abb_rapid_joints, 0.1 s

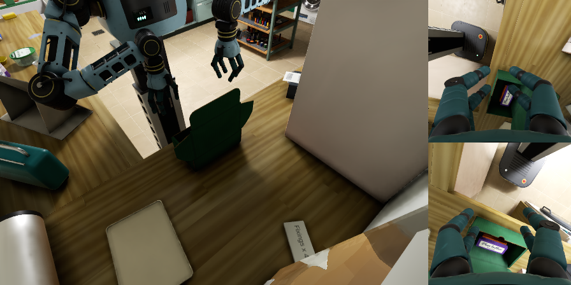R joints 44 43 -65 135 -120 105 143, 307 -116 149, 0 0 -100, -46 89 0, 82, tips 19 -51 134, 19 47 135, -19 47 135, -19 -47 135. L joints 78 43 -82 119 -98 94 92, 391 115 205, -1 1 -100, 96 27 -1, 30, tips 18 23 131, 19 -23 131, -19 -23 131, -19 23 131. Torso joints 884. Base. Camera 942 -342 656, -54 36 -76, 61 79 -6
T_ROB_R: MoveAbsJ [43.8,43.0,-64.7,135.4,-120.1,105.4,142.9], vmax, fine, tool0;
T_ROB_R: g_MoveTo 82.0;
T_ROB_R: Set_thumb [18.5,-51.1,133.9];
T_ROB_R: Set_index [18.6,47.1,135.0];
T_ROB_R: Set_middle [-18.6,46.6,135.0];
T_ROB_R: Set_ring [-18.6,-46.5,134.8];
T_ROB_L: MoveAbsJ [78.0,42.8,-82.1,119.4,-97.6,94.4,91.6], vmax, fine, tool0;
T_ROB_L: g_MoveTo 29.9;
T_ROB_L: Set_thumb [18.5,23.4,131.2];
T_ROB_L: Set_index [18.6,-22.8,130.9];
T_ROB_L: Set_middle [-18.6,-23.0,131.1];
T_ROB_L: Set_ring [-18.6,22.9,130.9];
Set_torso [883.8];
Set_base [0.0,0.0,0.0];

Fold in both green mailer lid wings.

T_ROB_R: MoveAbsJ [48.1,47.7,-63.0,133.3,-114.3,103.2,128.9], vmax, fine, tool0;
T_ROB_R: g_MoveTo 96.6;
T_ROB_R: Set_thumb [18.5,-55.1,130.9];
T_ROB_R: Set_index [18.6,56.1,131.0];
T_ROB_R: Set_middle [-18.6,55.6,131.0];
T_ROB_R: Set_ring [-18.6,-54.5,130.8];
T_ROB_L: MoveAbsJ [81.1,35.4,-81.2,106.5,-95.9,95.3,74.1], vmax, fine, tool0;
T_ROB_L: g_MoveTo 30.8;
T_ROB_L: Set_thumb [18.5,23.2,131.6];
T_ROB_L: Set_index [18.6,-23.1,131.0];
T_ROB_L: Set_middle [-18.6,-23.9,131.2];
T_ROB_L: Set_ring [-18.6,23.3,131.0];
